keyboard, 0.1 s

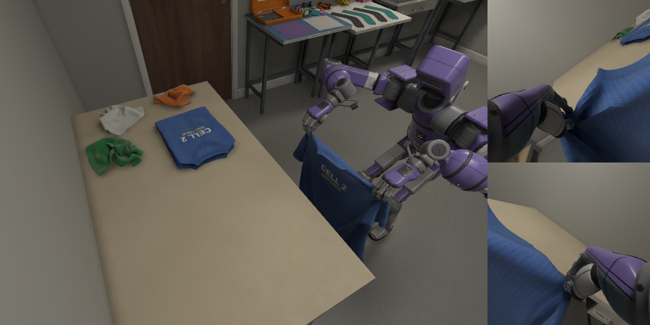R 305 786 933, -24 96 -14, -84 -28 -46, 0, tips 16 47 121, 19 58 126, 3 54 124, -13 50 122. L 491 785 594, -25 96 -13, 84 28 46, 0, tips 16 -47 121, 24 -58 126, 4 -54 124, -13 -49 121. Base. Camera 1697, 1 73 69, 100 -2 0

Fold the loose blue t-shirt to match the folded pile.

R> a2 r5 s1 L> a2 r6 s2
